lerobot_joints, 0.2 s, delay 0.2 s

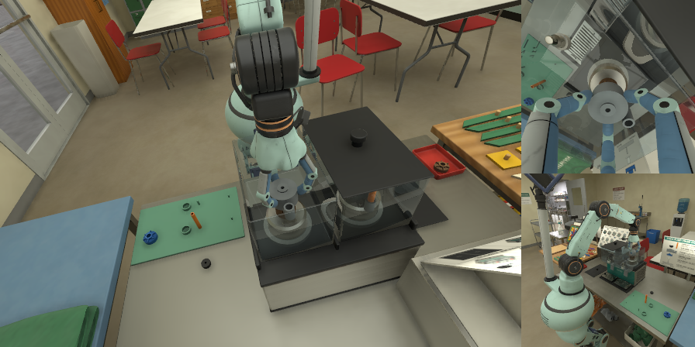R joints 8 26 82 1 64 -20, 538 -74 1033, 0 0 -100, 98 21 0, 52, tips 0 -34 147, 29 17 146, -29 17 146. Torso joints 269. Base. Camera 868 -132 1418, -71 5 -70, 21 97 -15
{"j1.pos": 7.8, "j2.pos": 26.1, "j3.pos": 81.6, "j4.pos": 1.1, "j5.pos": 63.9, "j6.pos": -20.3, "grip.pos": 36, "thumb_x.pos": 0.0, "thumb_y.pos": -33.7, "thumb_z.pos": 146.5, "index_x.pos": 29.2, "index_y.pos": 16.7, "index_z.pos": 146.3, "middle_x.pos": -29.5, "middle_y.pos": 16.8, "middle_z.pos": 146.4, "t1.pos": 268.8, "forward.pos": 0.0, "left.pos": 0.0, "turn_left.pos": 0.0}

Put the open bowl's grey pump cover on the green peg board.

{"j1.pos": 11.0, "j2.pos": 18.7, "j3.pos": 80.4, "j4.pos": 1.5, "j5.pos": 72.7, "j6.pos": -23.4, "grip.pos": 26, "thumb_x.pos": 0.0, "thumb_y.pos": -18.1, "thumb_z.pos": 141.6, "index_x.pos": 9.4, "index_y.pos": 5.3, "index_z.pos": 138.5, "middle_x.pos": -10.9, "middle_y.pos": 6.4, "middle_z.pos": 139.5, "t1.pos": 268.8, "forward.pos": -0.2, "left.pos": 0.0, "turn_left.pos": 0.0}
